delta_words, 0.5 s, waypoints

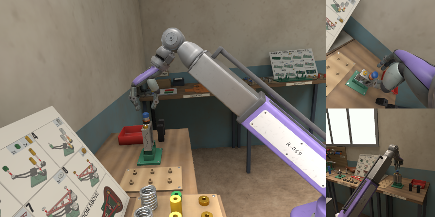R -75 167 674, 0 100 0, -100 0 5, 37, tips 15 22 122, 24 73 123, 6 73 123, -8 31 78, -18 32 71. Base. Camera 1181, -2 26 97, 100 9 0

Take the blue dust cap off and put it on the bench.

R left 3 down 29 away 1 tipaway 0 close 3t500501500i500498500m500499500r500501500l501500500 B500500500
